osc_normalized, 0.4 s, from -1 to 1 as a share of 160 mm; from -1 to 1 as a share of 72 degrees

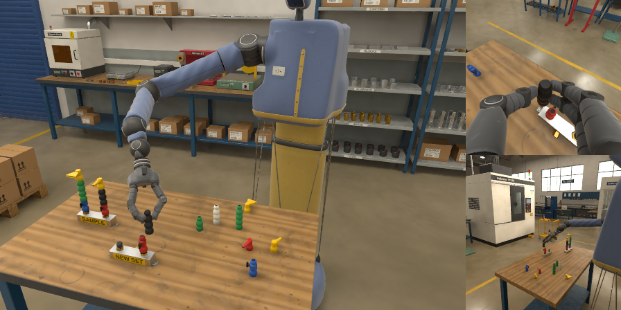R 950 -222 206, 54 53 -66, 70 -71 0, 18, tips 0 -20 175, 15 19 177, -15 21 177. Camera 1694 484 867, -82 -42 -40, -46 89 1

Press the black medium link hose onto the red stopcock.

[0.027, -0.028, -0.009, 0.000, 0.000, 0.000, 0.97, 0.000, 0.000, 0.000, 0.000, 0.000, 0.000, 0.000, 0.000, 0.000]
